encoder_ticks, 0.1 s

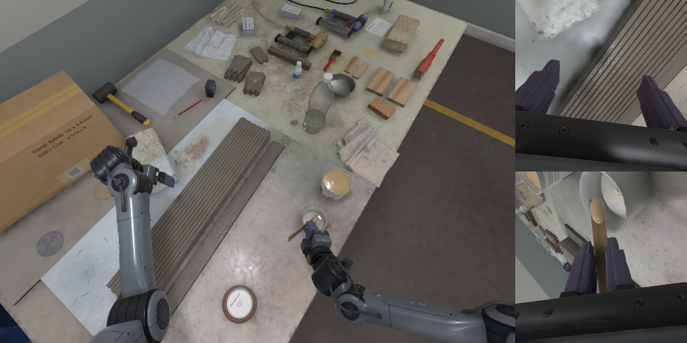R joints 25 43 -96 100 45 -47 -22, 421 -173 117, 77 4 -64, -64 18 -75, 17. L joints 19 -4 14 85 32 -94 131, 548 327 207, 19 -13 -97, -8 -99 12, 94. Torso joints 639. Base. Head 0 64. Camera 222 0 951, 44 0 -90, 0 -100 0
2334,2533,960,3182,2556,1515,1796,17,2263,2008,2210,3014,2411,979,3540,94,639,0,0,2048,2048,2776

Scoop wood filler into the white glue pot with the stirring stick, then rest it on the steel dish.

2297,2544,1027,3193,2531,1529,1977,0,2263,2008,2209,3015,2411,978,3540,94,638,0,0,2048,2049,2776
